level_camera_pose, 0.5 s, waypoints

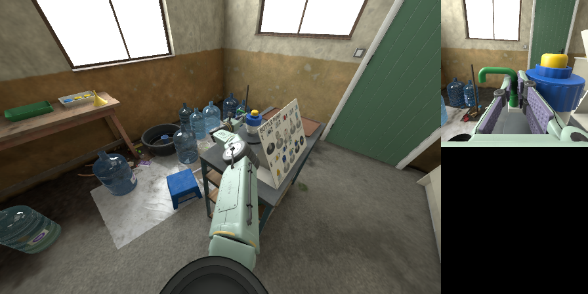R 149 455 839, 69 -7 72, 72 -3 -70, 11. Base. Camera 585, 0 65 76, 100 0 0
R537614460569493572572497430011 B500500500

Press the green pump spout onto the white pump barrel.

R537617460569493572572496430000
